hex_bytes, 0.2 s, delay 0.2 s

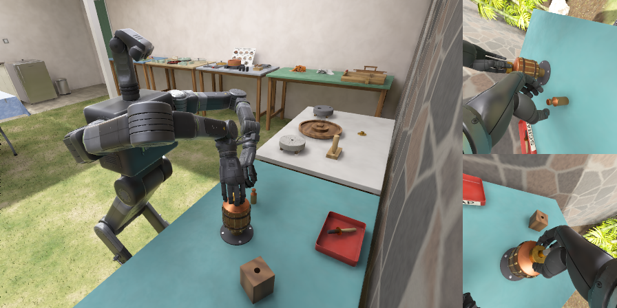R 8 523 641, 1 100 0, 21 0 -98, 37, tips 10 22 124, 22 73 125, 4 75 126, -13 67 121, -28 69 110. L 66 587 811, 37 89 -29, 61 0 79, 40, tips 15 -19 124, 21 -74 125, 4 -75 125, -13 -75 122, -28 -77 109. Base. Camera 688, -1 49 87, 100 2 0

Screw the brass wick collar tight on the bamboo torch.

7FB8007F57F07F2863C678267EA8117FB81D8108008008008007C67F480080080080080080080080080093A800800800800800800800800800800800800800800800800800800
